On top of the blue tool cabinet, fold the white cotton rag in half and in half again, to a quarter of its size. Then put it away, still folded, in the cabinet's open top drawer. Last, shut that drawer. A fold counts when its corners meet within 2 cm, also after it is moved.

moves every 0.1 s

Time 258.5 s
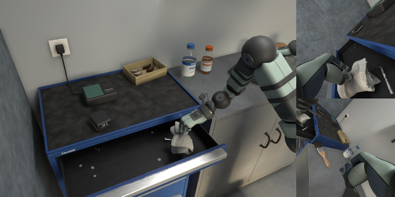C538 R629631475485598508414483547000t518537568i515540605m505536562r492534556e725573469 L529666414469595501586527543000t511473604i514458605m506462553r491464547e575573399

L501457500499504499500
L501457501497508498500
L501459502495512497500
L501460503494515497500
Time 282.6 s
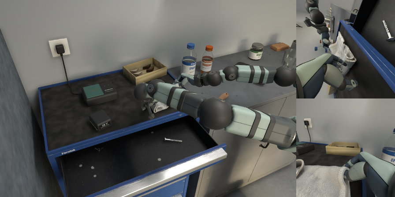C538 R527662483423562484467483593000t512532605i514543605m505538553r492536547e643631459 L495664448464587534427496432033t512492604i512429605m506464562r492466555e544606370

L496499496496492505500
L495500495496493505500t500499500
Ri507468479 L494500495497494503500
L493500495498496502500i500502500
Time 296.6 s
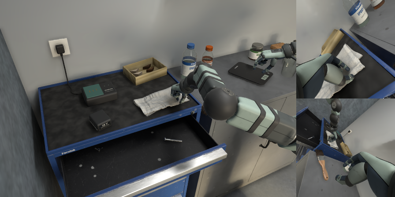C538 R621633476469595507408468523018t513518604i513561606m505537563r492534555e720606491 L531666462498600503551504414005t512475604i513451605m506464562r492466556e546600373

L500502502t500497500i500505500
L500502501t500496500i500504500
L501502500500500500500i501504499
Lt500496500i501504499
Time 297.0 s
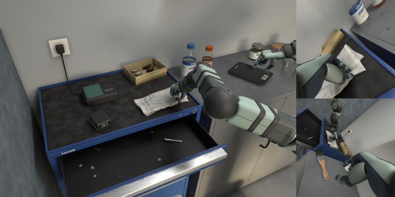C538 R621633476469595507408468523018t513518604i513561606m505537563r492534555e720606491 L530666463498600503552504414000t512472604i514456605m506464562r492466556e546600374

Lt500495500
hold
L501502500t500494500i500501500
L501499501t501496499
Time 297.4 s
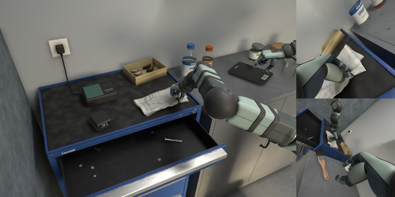C538 R621633476469595507408468523018t513518604i513561606m505537563r492534555e720606491 L530666463498600503552504414000t512470605i514456606m506464562r492466556e546600374

L501495502t502485495i502513495m500500499r500500498
L501492503t504474488i505525487m500500497
L501490503t505467483i507531481r500500497
L501489502m500500497e501499504
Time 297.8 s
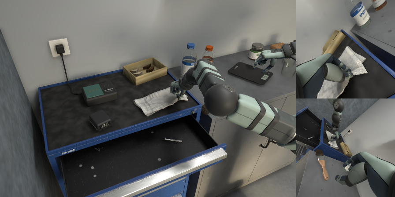C538 R621634476469595507408468523018t513518604i513561606m505537563r492534555e720606491 L530663465498600503552504414000t512469605i514457605m506463559r492466553e547599375

L501490502m500500497r500500498
Lr500500498
Lm500500497r500500498
L501499500r500500498
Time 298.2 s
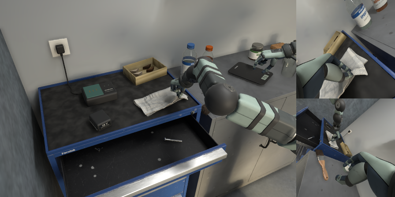C538 R621633476469595507408468523018t513518604i513561606m505537563r492534555e720606491 L530661466498600503552504414000t512469605i514457606m506463556r492466551e547598376

Lm500500498r500500498
L501499500m500499498r500500498
L500497505r500499498
L500496511
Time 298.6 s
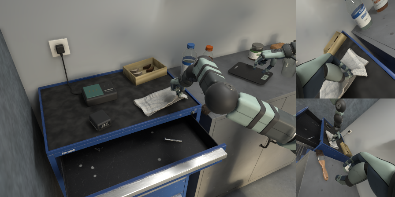C538 R621633476469595507408468523018t513518604i513561606m505537563r492534555e720606491 L530660467498600503552504414000t512469605i514457606m506462553r492465548e548598377

L499496515r500499499
L498497515m500500499r500499499
L498499513
L498500512
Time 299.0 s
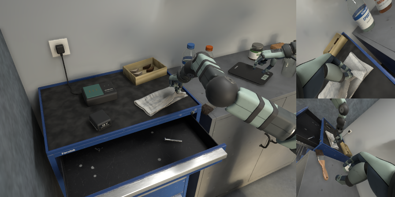C538 R621634476469595507408468523018t513518604i513561606m505537563r492534555e720606491 L529660474498600503551503414000t512469605i514457606m506462553r492464547e549597383

L498502508
L499503503
L502504497
L504505494
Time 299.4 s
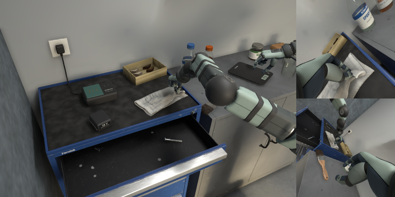C538 R621634476469595507408468523018t513518604i513561606m505537563r492534555e720606491 L528662475498600503552503414000t512469605i514457606m506462552r492464547e550598385

L504504492
L504503491
L504503491
L504503492
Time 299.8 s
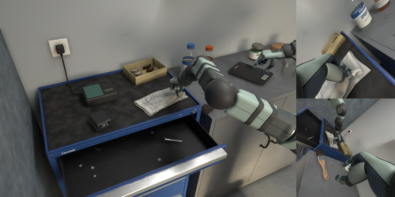C538 R621633476469595507408468523018t513518604i513561606m505537563r492534555e720606491 L530663471498600503551504414000t512469605i514457606m506462552r492464547e548598382

L503502495
hold
hold
L502498498
L503497497
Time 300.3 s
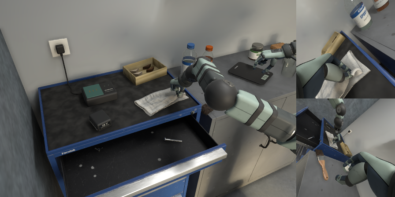C538 R621634476469595507408468523018t513518604i513561606m505537563r492534555e720606491 L530663471498600503552504414000t512469605i514457606m506462552r492464547e548598381

L504497497
L504498497
hold
hold
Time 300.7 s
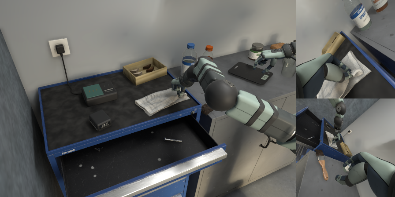C538 R621634476469595507408468523018t513518604i513561606m505537563r492534555e720606491 L531663470498600503552504414000t512469605i514457606m506462552r492464547e548598380

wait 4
L501500499
hold
Li507531481
hold
hold
L502499498t503479490i504520490m500500502r500500501
L503499497t501501498i500496499m500501505r500501504
L504499497t501516499i499480500m500502507r500500506
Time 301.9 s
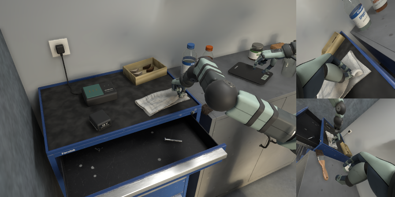C538 R621634476469595507408468523018t513518604i513561606m505537563r492534555e720606491 L532663469498600503551504414000t512469604i514456605m506463555r492465549e548598380

L503499497t501519500i499478500m500501507r500501505
L503499497t500517500i499480499r500501504
L503499497t500507500i500492499m499499503r500501503
L504499497i500498500
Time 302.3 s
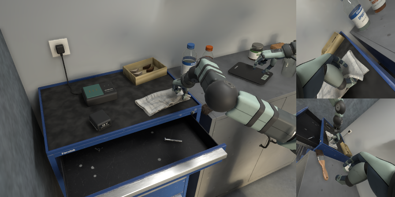C538 R621634476469595507408468523018t513518604i513561606m505537563r492534555e720606491 L533663468498600503551504414026t513487604i513434605m505464562r492466555e548598379

L504499497
L503498497
L503498497
L503499497
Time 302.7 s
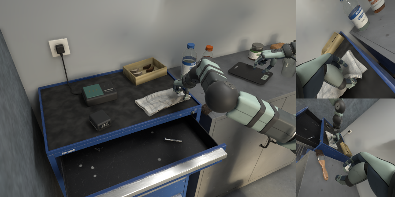C538 R621634476469595507408468523018t513518604i513561606m505537563r492534555e720606491 L534663467498600503552504414026t513487604i513434605m505463562r492466556e548598378

L503498497500499500500
L503492498500496500500
L503486500500492500500
L502485501499489500500
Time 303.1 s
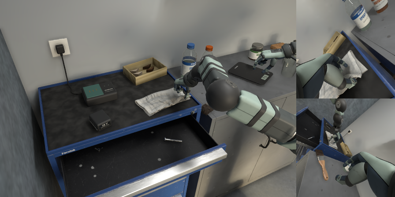C538 R621634476469595507408468523018t513518604i513561606m505537563r492534555e720606491 L534660467498600503557504418026t513487604i513434605m505463562r492466556e549596378

L500486502499487499500e506493515
Re497504502 L499490503500486499500
L497494503500485500500
L496496504499484500500
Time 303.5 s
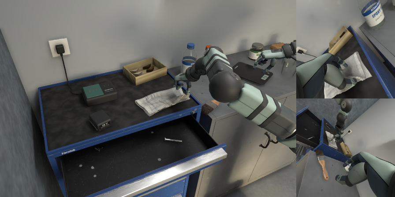C538 R621634476469595507408468523018t513518604i513561606m505537563r492534555e720607491 L534656468499600502572503431026t513487604i513434605m505463562r492466556e552593385

L497496504499484500500
L498496504499484500500
L497496504500483500500
L497496504500483499500e517492524
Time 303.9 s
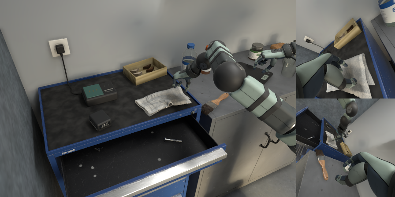C538 R621634476469595507408468523018t513518604i513561606m505537563r492534555e720607491 L532654470499600501587501451026t513487604i513434605m505463562r492466556e556590394

L496496504499484499500e521490525
L496495504499484500500e522492525
L497496503500484500500e520496524
L498497502500490500500
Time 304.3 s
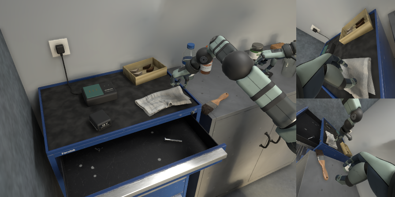C538 R621634476469595507408468523018t513518604i513561606m505537563r492534555e720607491 L531653473500600500596500473026t513487604i513434605m505463562r492466556e565587403

hold
hold
hold
hold
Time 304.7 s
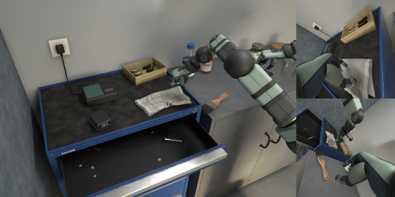C538 R621633476469595507408468523018t513518604i513561606m505537563r492534555e720607491 L530653473500600500597500476026t513487604i513434605m505463562r492466556e566587405

hold
L504501495500508501500t500496500i500503500e496495490
L506502491500515501500t500495500i500505500e492491479
L507502488501518500500t500495500e489493474
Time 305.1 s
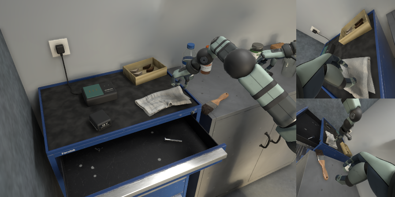C538 R621634477469595507408468523018t513518604i513561606m505537563r492534555e720607491 L531653472499600500595501469024t513485604i513435605m505463562r492466556e564584400

L507503489501519500500t499500500i500501500
L507503490501519500500t500493499i500507499m500500499r500500499
L508503490501519500500t499500500i500501500m501500500r500501500
L508503490501518500500t500498500i500503500r500501500
